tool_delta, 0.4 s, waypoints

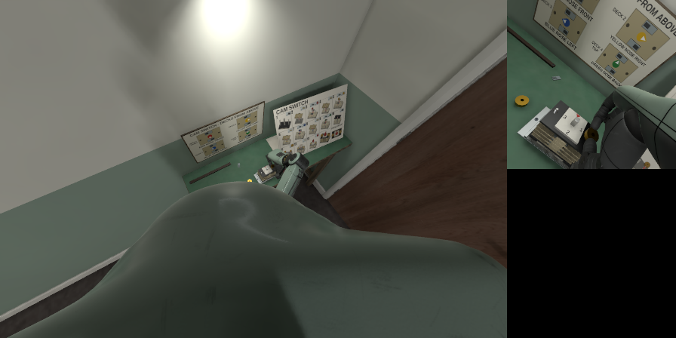R 113 894 470, -1 100 3, -54 -3 84, 8, tips 22 36 128, 24 74 131, 8 53 77, -13 50 70. Camera 965, 0 89 45, 100 0 0

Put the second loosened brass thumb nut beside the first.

R500502500500502429492t501505498i501494498m500501499r500501498
